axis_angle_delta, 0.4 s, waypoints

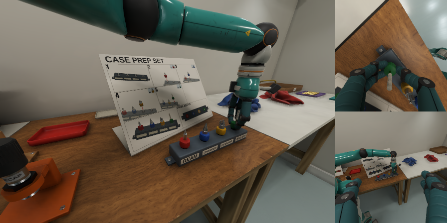R 277 -248 430, 57 74 -35, 78 -62 -4, 126, tips 0 -75 146, 12 74 147, -12 74 147. L 578 101 59, 0 0 -100, -90 -44 0, 17, tips 0 17 145, 12 -16 146, -12 -17 146. Head 41 22. Camera 179 60 235, 70 60 -38, 65 -76 0

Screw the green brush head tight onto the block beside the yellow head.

right position: 0.0 0.0 0.0
left position: -0.1 0.2 0.1; rotation: 0.00 0.00 -1.00 50.6; gripper: 0.1; thumb: 0.0 -1.2 -0.5; index: 0.0 0.9 -0.3; middle: 0.0 0.9 -0.3
